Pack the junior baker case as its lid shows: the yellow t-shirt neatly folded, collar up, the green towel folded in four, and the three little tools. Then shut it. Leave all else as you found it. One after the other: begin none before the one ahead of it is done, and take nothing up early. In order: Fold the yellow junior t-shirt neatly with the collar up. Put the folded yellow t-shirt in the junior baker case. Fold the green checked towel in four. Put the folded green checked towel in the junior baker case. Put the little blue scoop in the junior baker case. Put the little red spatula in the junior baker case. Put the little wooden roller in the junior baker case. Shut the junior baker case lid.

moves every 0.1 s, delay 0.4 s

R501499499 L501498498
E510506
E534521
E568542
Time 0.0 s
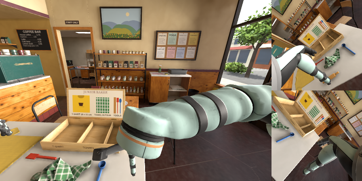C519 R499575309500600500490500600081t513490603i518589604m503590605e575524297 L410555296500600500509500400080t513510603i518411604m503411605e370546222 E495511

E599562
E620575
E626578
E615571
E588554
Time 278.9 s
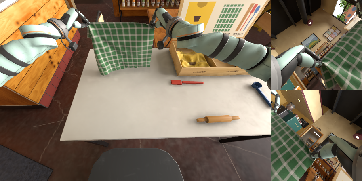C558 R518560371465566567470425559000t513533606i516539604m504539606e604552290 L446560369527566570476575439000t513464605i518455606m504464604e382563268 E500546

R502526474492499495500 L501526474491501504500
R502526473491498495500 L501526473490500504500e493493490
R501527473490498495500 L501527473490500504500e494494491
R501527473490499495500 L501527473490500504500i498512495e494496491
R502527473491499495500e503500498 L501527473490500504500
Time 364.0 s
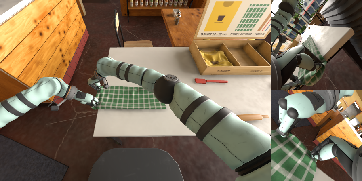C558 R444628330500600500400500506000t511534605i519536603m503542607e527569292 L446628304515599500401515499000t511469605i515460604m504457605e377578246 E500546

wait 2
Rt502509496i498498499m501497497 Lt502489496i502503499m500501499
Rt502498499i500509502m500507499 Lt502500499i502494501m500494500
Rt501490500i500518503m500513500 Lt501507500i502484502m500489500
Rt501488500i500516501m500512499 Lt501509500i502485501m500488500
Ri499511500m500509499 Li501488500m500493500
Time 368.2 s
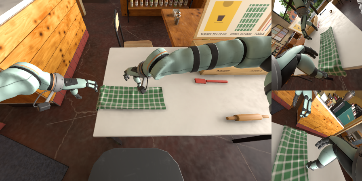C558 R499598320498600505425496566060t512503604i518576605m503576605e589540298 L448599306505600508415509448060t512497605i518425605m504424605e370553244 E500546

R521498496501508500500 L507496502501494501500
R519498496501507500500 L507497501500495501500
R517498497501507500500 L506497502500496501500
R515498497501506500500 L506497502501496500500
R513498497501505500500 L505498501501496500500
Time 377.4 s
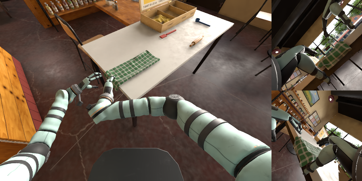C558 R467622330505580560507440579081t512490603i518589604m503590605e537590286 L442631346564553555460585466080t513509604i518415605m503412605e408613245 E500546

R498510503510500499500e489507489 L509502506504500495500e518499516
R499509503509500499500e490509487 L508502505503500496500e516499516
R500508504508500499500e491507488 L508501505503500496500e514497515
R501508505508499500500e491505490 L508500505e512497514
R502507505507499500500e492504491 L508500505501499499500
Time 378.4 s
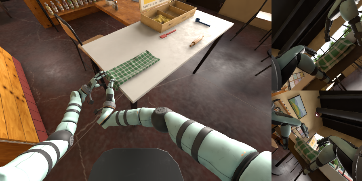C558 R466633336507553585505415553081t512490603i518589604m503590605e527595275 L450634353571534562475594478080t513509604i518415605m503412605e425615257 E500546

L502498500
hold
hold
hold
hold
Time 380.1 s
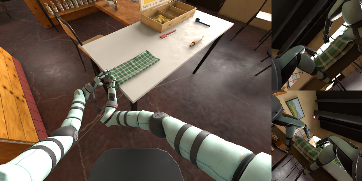C558 R467636340508547588504412547081t512490603i518589604m503590605e525598271 L455635356571534561474594478080t513509604i518415605m503412605e430614261 E500546

R503498502 L504498500
R503498503 L504498500
R503497503 L504497501
R503497503 L504497501
R503498503 L504498501
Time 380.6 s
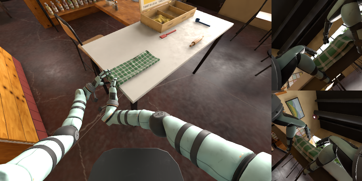C558 R468636341508547588504412547081t512490603i518589604m503590605e525597272 L456635357571534561474594478080t513509604i518415605m503412605e430614261 E500546

R503498503 L504498502
R504498504 L504498502
R504498504 L504498502
R503498504 L504497502
R503498503 L504497502
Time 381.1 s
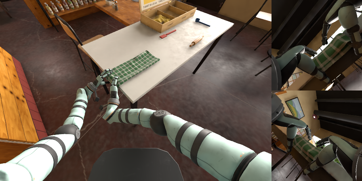C558 R470635343508547588504412547081t512490603i518589604m503590605e526597273 L458635358571534561474594478080t513509604i518415605m503412605e431613263 E500546

R503498503 L504497501
R503497504 L503497501
R503497503 L502497500
R503497502 L501497500
R502496501 L501495499
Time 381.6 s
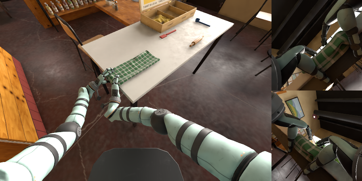C558 R471635346508547588504412547081t512490603i518589604m503590605e526596274 L460634360571534561474594478080t513509604i518415605m503412605e433612265 E500546

R501495500 L500493498
R501494499 L500492498
R501493499 L500493499
R501492499 L500493499
R501493499 L500494498
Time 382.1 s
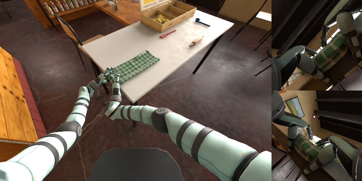C558 R472635348508547588505412547081t513489603i518589604m503590605e527596275 L461633361571534561474594478080t513509604i518415605m503412605e433612265 E500546

R501494499t498504501 L499495497
R501495498t497505501 L498496496
R500496497t497505502 L497496496t500497501
R498497496t497504501 L497497496
R497497495t497503501 L497497496t500499500
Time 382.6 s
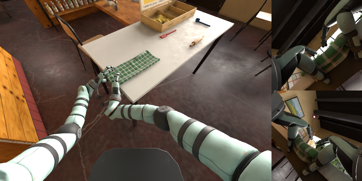C558 R472632348508547588505412547081t515486602i518589604m503590605e529596276 L461631360571534561474594478080t513511603i518415605m503412605e433613263 E500546

R498497495 L497497496
R498497496t500499500 L498497497
R498496497t501498500 L498496497
R498496497 L498496497
R499496497 L499496497
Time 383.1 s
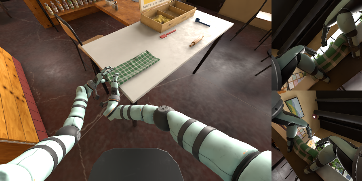C558 R471631346508547588505412547081t512491604i518589604m503590605e529596276 L459630359571534561474594478080t513508604i518415605m503412605e432614261 E500546

R499496497 L499496498
R500496498 L499496498
R500496498 L499496498
R499496498 L500496498
R499497498 L500496498
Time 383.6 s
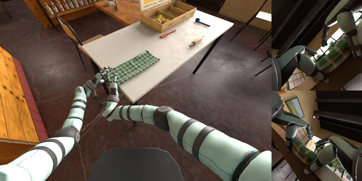C558 R470630345508547588504412547081t512490603i518589604m503590605e529596276 L458629358571534561474594478080t513508604i518414605m503412605e431615260 E500546

R500497498
R500496498 L499497498
hold
hold
hold
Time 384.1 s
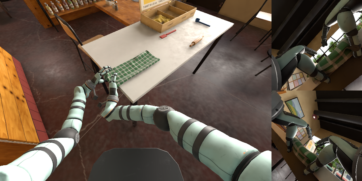C558 R469629344508547588505412547081t512490603i518589604m503590605e529596277 L457628358571534561474594478080t513508604i518414605m503412605e431615259 E500546

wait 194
R500500498t501510501i500491501m500494500 L500499499t499491501i500504500m500505500
R501501497t501516501i500485501m500488500 L500501498t499486501i500509500m500511500
R501501497t500515501i500486501m500488500 L499502498501500499500t500486501i500509500m500512500
R501501498t500512500i500488500m500488500 L499502498t500489500m500512500
R501501498t499511500i500489500m500488500 L500501498501500499500t500489500i500507499m500512500
R501501497501500499500t499506500i500496500m500488500 L500501499501500499500t500489500i500509500m500512500
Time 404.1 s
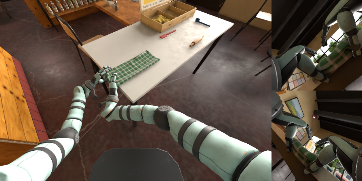C558 R469629344508547588504412547081t512492604i518586605m503588605e529596276 L457628358571534561474594478079t513506604i518416606m503413605e431615259 E500546

R501501497t499500500i500496500m500495500 L500501499501500499500t500496500i500510500m500505500
R501501498500500500500t499500500i500499500m500501500 L500501499501500499500t500496500i500504500m500504500
R501501498t499505500i500495500m500501500 L500501499501500499500t500501500m500501500
R501501497t500511499i500493499m500498499 L500502498501500499500t500497499i500503499m500503499
R501502497t500515498i500491498m500495499 L500502498501500499500t500491499i500507499m500504499
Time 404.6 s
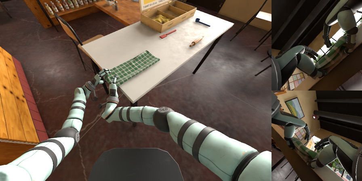C558 R469631343508547588504412547047t514509605i518567606m503569605e529596275 L456630357572532562476595479048t513491605i518430606m504433605e431615260 E500546

R501502498t500514498i499491498m500494499 L500502499501500499500t501486498i500510498m500506499
R501501498t499498500i500505501m500499501 L500502498501500499500t501487498i500509499m500506499
R501500498t498496501 L500501498501500499500t500501501i500497501m500498501
R501500498t498494501i500508501 L501500499
R501501497t498495500i500503500 L500501498501500499500t500506501i500494501
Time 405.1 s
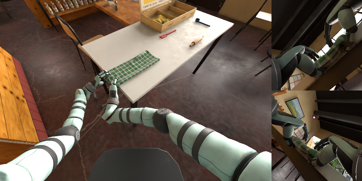C558 R469632342508547588504412547034t514516604i518559605m503566604e528597274 L456632357572530562478595481037t513487604i518437605m504437605e431614261 E500546

Lm500498500
Rt500500499
Rt501502500 Lt500500499
Lt500499500
hold
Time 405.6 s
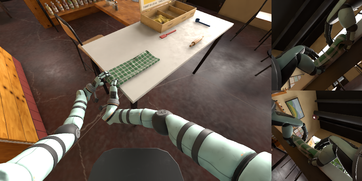C558 R469634342508547588504412547039t512513605i518564605m503564605e528598273 L456634356573527563479596482033t513484605i518438605m504438605e431613263 E500546

hold
R500497499t500505500i500495500m500495500 L500497499t500495500i500506500m500505500
R500496498 L500496498501500499500
R500496497t500505500i500495500m500495500 L499496498t500495500i500506500m500505500
R500496498t500504500i500495500m500495500 L499495498501500499500t500501500i500506500m500505500
R499496498t500504500i500495500m500495500 L500495498501500499500i500506500m500505500
R499496497t500501500i500495500m500495500 L500496498501500499500i500506500m500505500
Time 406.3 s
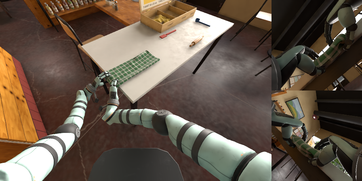C558 R469634341508547588504412547034t513516605i518562605m503562605e528598273 L456634356573527563480596483031t513483605i518440606m504439605e431613263 E500546

R500496497t500498500i500495500m500494500 L499496498501500499500i500507500m500505500
R500496498i500495500m500494500 L499496498501500499500i500508499m500505500
R499496498i500495500m500494500 L499496497501500499500i500508499m500505500
R499496498i500495500m500494499 L499496497501500498500i500509499m500506500
R499496497i500494500m500493499 L499496498m500506500
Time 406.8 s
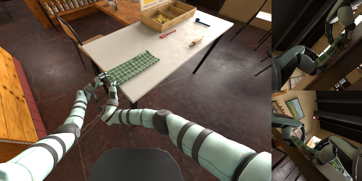C558 R469632341508547588504412547021t513521605i518555605m503555606e528598274 L455633356574524563482597484024t513483605i518447606m504447605e432613263 E500546

R499496497i500494500m500494499 L500496498501500499500i499509498m500506500
R500496498i500494500m500494500 L500496498502500499500i499508497m500507499
R500496498i500493499m500494499 L499497498m500507499
Ri500493498m500493499 Lt500495500i500503499m500502499
Rt500505500i500496499m500498499 Lt500489498i499505498m500502498
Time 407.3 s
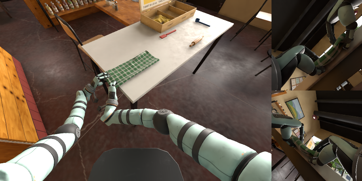C558 R468631340508547588504412547017t513518605i518547606m503547606e529598274 L454631356574521564484598486017t513484605i519454607m504454606e432613263 E500546

Rt501511498i499495498m501496498 Lt501484497i499508497m500504497
Rt501516496i499492496m501494496 Lt501485496i499510496m500506497
Rt501515496i499490496m501493497
Rm500493497 Lt501489497i497508496m501505499
Li496506497
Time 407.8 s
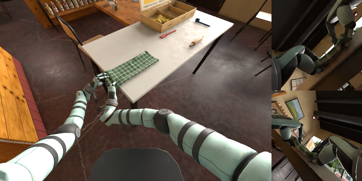C558 R468630340508547588504412547009t513520605i518541605m503543606e529598275 L454631355574519564485598488005t513477604i518461604m503458605e432613263 E500546

Rt500512497m500492497 Lt500488497
Ri496492496 Lt500487497m500504499
Rt500513496m501491496 Li498508496m500505498
hold
Lt501487496
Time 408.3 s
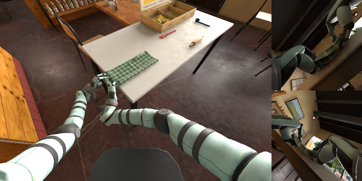C558 R468630340508547588504412546002t514526604i520538604m503542606e529598275 L454630355574519564485598488000t513474604i519463604m504462604e432613264 E500546

hold
L501498500i496507497
R500497499499500500500 L500495500
R500493499497500500500 L500492499498500501500
R499490499497500500500t500513496 L499488498497500503500
R499487498497500501500 L499485498498500503500
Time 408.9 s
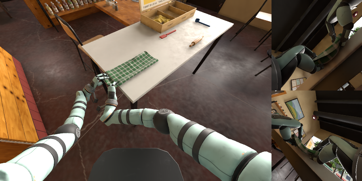C558 R468630340508547588504411546001t514527604i521538604m503542607e529598275 L454630355574519564485598488000t513474604i520463604m504462605e432613264 E500546

R500485497496500501500 L499483498497500503500
R501483499495500500500 L500481499496500504500
R501480500495500500500e507491512 L500479500496500506500e489502492
R502478500494500501500e507487515 L501477500495500507500
R503477501493500501500e508486515 L503476502494500507500
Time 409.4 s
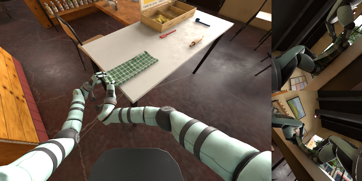C558 R467626339507552585504414551000t514526604i521538604m503540606e532597277 L454626355573525563481597483000t513474604i519463604m504463604e431616259 E500546

R504476502493501501500e509487514 L504475503495500506500
R506477503493501501500 L505476504495500506500
R507478504493500500500 L506477505495500507500
R507480505494500500500 L506479505495500506500
R507482505495500500500 L506482505496500505500
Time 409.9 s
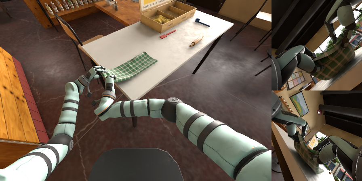C558 R468615340507561579506421561000t514526604i521538604m503540606e537592284 L455615355570540560470592473000t513474604i519463604m504463604e425617253 E500546

R506485503496500500500 L505485505497500505500
R506488503496500500500 L505488505497500504500
R505490503497500501500t500514496 L504489504498500503500
R505492502498500501500 L503491503498500503500
L502495502
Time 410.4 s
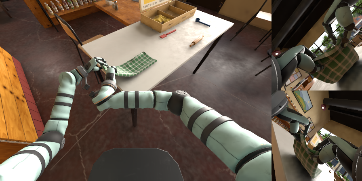C558 R472605342506570571506429570000t514526604i521539604m503540606e542588289 L458605358564553555460585465000t513474604i519463604m504463604e418614255 E500546

hold
L499498500
hold
hold
R503494500 L501495502
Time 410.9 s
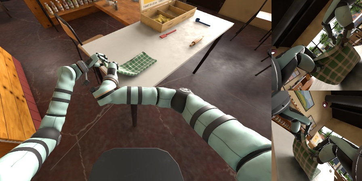C558 R473602344506573568507432573000t514526604i521539604m503540606e544586290 L460601360562558553456581462000t513474604i519463604m504463604e414610258 E500546

R505490502499500499500e504493505 L503490503499500501500
R506489503e504491506 L504488504
R506488503 L504488504500499501500
R506488503 L505488504500499502500
R506487503499500500500 L505487505499500502500
R507486504 L505485505499500501500
R508485504499499500500 L505484505499499501500
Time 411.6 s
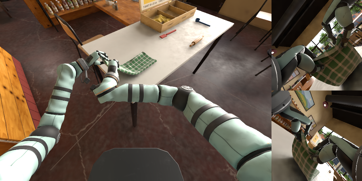C558 R475599345506574567506433574000t514526604i521539604m503539606e546584292 L461599361561559552456581461000t513474604i519463604m504463604e414609260 E500546

R508484504 L506483506
R509482505499499500500 L507482506499499502500
R509481505e510487507 L507481506
R509480505499499500500 L507479506499498501500
R510478506499498500500 L507477507499498502500
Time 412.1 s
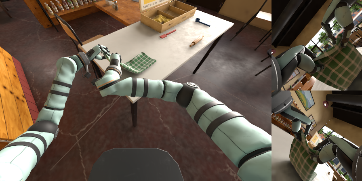C558 R478592348505575566506434575000t514527604i521539605m503539606e549582294 L464592363560561552454579459000t513474604i519463604m504463604e412605265 E500546

R511477506 L507476507499498502500
R511475506500498500500 L508475507499498502500
R511474506e513483507 L508473507499497502500
R512473507500498499500 L508472507499497501500
R513471507500497500500 L508471507499497501500
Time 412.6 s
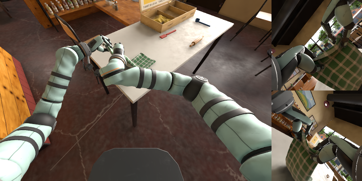C558 R483582352503576565504435576000t514527604i521539605m503539606e554576297 L469582367557564552453577457000t513474604i519463604m504463604e411599271 E500546

R514470507500496500500 L509469506499496502500
R515469506500496500500 L510468505499496502500
R516468506500495500500e519479504 L511468505499495502500
R516468505500495500500e521477503 L511467504499494501500
R516468504500494500500 L510467502499493501500
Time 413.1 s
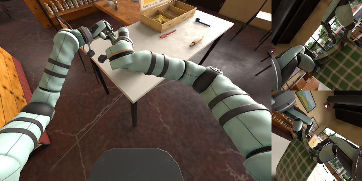C558 R489568356501576564501436576000t514527604i521539605m503539606e560568300 L474568371553566553454575453000t513474604i519463604m504463604e412591279 E500546

R515468503500493499500 L508467500499493501500
R513468500500493500500 L507469498499493501500
R512470499500493500500 L505470496499492501500
R511471497500492500500 L503470492500491501500
R509471494501492500500e517483496 L503471490500491501500
